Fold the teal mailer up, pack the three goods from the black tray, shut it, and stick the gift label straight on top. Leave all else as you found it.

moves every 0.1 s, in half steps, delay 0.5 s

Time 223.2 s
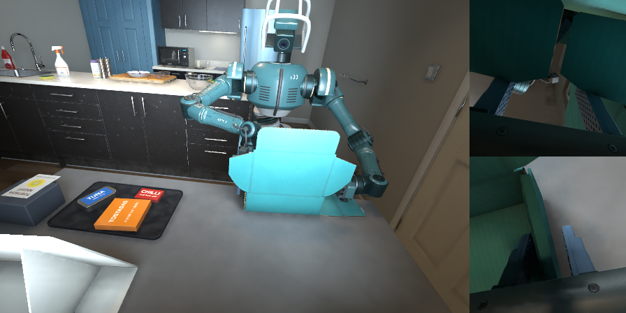C528 R512613398497588452400500506030e456561471 L565602405400501509491500400069e641590471

hold
hold
R496504498492504503507
R497508500490504503500
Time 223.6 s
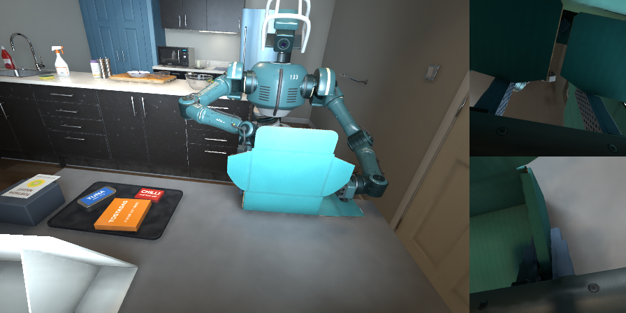C528 R512613399498586449400501505009e454562473 L565602405400501509491500400069e641590471

R499514498 L502512499
R499520498
R497526500
R498532501
R498530501
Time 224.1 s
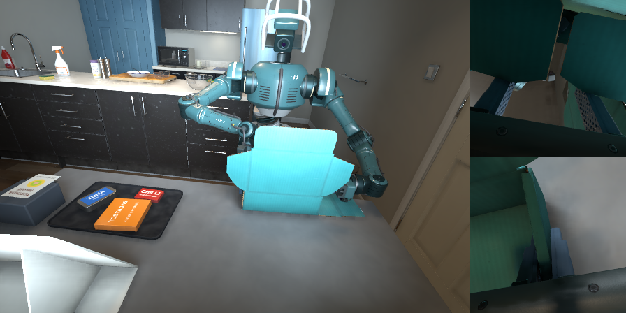C528 R511613399498585447400501505010e453562473 L565602405400501509491500400069e641590471

R498528501
hold
hold
R498520501500502503490 L497498500
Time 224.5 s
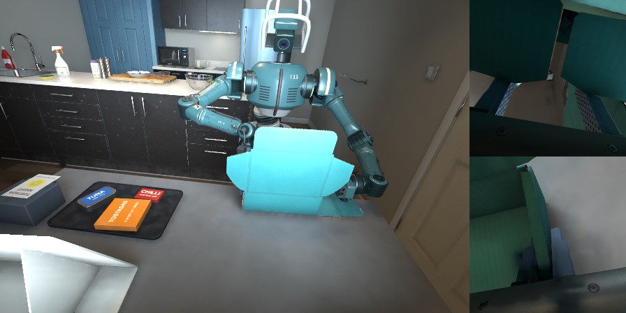C528 R511614399498583444400501505010e453563474 L565602405400501509491500400068e641590471

R498514501 L493480501498502497500
R498510501 L498452504487506493500
R498504501 L509436508473510485500
L527458515451518473500
L542488521432526462500
L553502522423528456500
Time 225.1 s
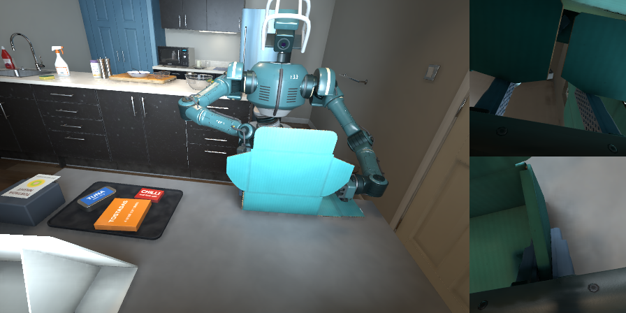C528 R511615399498583444400501505009e453564474 L565601405400502509491500400068e641590471

L556506520422528455500e551450506
L556506517422530455500e553450512
Re504494495 L555504515422530455500
L557502514423530456500
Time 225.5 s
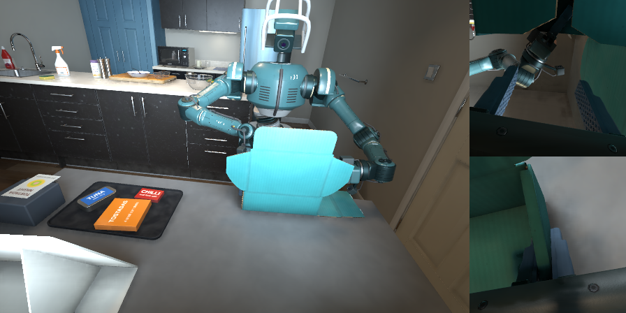C528 R511615399498583444400501506009e453564474 L567592407402516515482481403069e646584469

L557502514423530456500
L558508516423526453500
L560516522423520451500
L561534533429508451500
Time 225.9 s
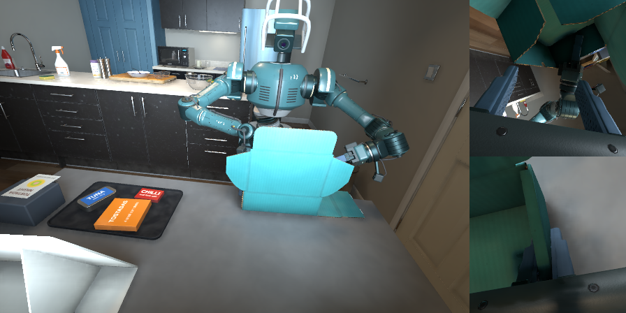C528 R511615399498583445400501506009e453564474 L579592411418556513451443434069e657573470

L561552546434498455500
L555554551445492462500
L544548547455490469500
L538546542463488473500
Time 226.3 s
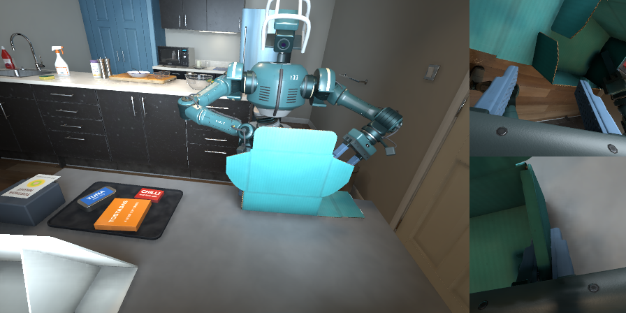C528 R511615399498583445400501506009e452563474 L591593414443581486420442484069e668566478

L525530529476492483500
L510510510489498493500
hold
hold
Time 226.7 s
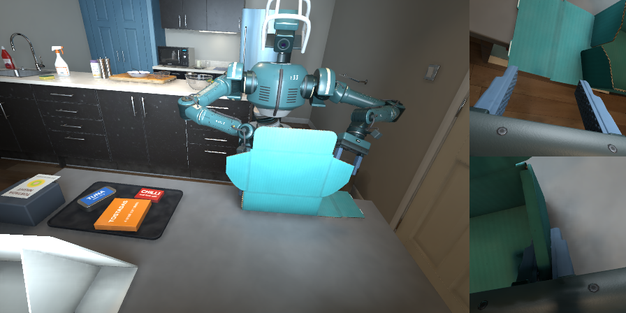C528 R511615399498583445400501506009e452563474 L604602423472580447405471507069e681559497

hold
hold
L502540499489498496460
L502578496475496491460
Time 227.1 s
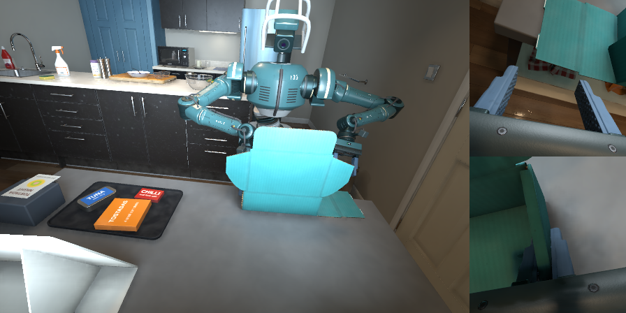C528 R511615399498583445400501506009e452563474 L609608430484571432401484506069e683558503

L501592494471496489460
L499582488474496490465
L498550471484498495500
L497518454
L497500444
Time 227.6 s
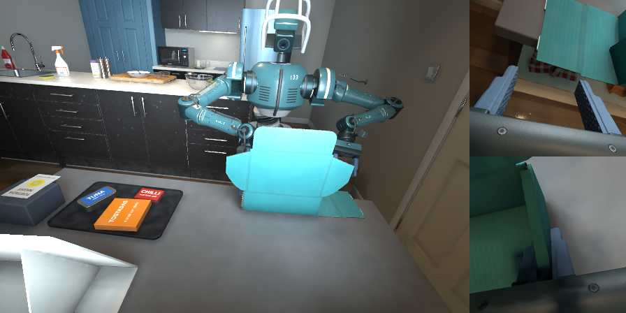C528 R511615399498583445400501506009e453563474 L610611429486569429401486506064e683559503

L498498448e485510474
L498500468e491504482
L499494488e498496491
L498466497505500506500
